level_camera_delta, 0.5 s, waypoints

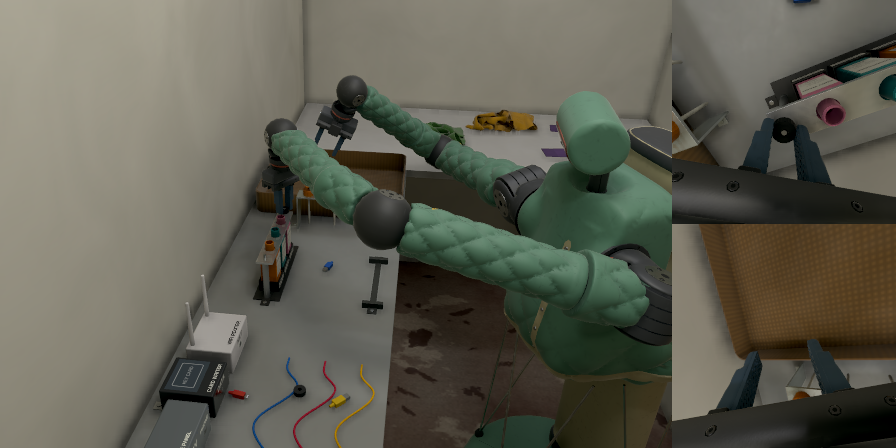R -28 743 1753, -36 91 22, 92 39 -9, 52. L -137 815 1510, 0 100 0, -67 0 -74, 24. Camera 948, 0 50 87, 100 0 0

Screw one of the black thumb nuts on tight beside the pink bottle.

R500500500 L501501499501625499476
